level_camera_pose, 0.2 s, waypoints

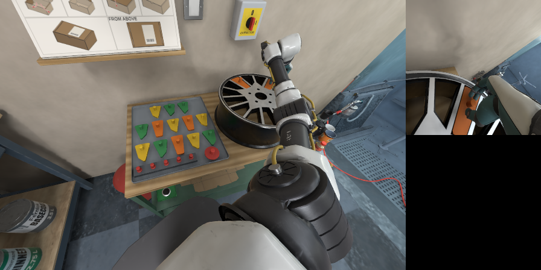R 405 391 692, 0 100 -1, 63 0 77, 25, tips 15 27 124, 24 67 125, 6 68 125, -10 40 63, -21 38 56. Base. Head -40 49. Camera 1371, 4 80 60, 100 -5 0
R601598423500600499563500577025t500500500i500500500m500500500r500500500l500500500 B500500500 E500500

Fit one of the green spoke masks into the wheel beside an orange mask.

R601598423500600499563500577027t500499500i500501500m500501500r500500502l500500501 B500501500
